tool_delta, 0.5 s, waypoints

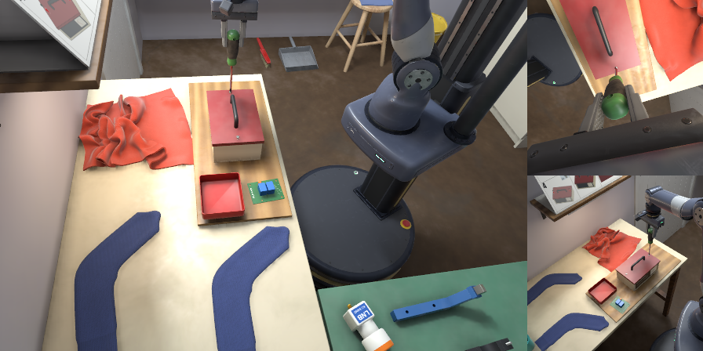R -36 562 864, -2 100 0, -99 -2 -12, 32. Base. Camera 843, 6 80 60, 100 -8 0

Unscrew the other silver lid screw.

R500501494500500548468
